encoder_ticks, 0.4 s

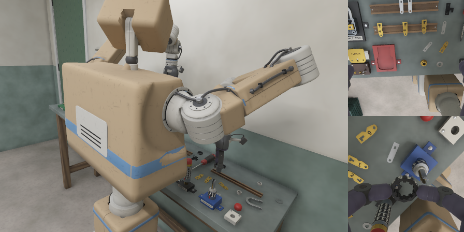R joints 121 24 -119 135 -60 9 -21, 283 -197 139, 0 0 -100, -80 -59 0, 26, tips 0 -24 130, 0 19 130. L joints 137 18 -114 88 -84 43 -117, 402 207 326, 0 0 -100, 0 -100 0, 126, tips 0 75 146, 0 -74 147. Torso joints 550. Base. Camera -355 -542 569, 69 65 -32, 70 -71 7
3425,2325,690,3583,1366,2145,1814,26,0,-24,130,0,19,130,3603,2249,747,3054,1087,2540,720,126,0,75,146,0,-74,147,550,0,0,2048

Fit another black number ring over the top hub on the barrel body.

3420,2324,686,3563,1366,2151,1795,12,0,-21,129,0,15,128,3596,2238,733,3028,1089,2544,701,126,0,75,146,0,-74,147,550,-30,-9,2048
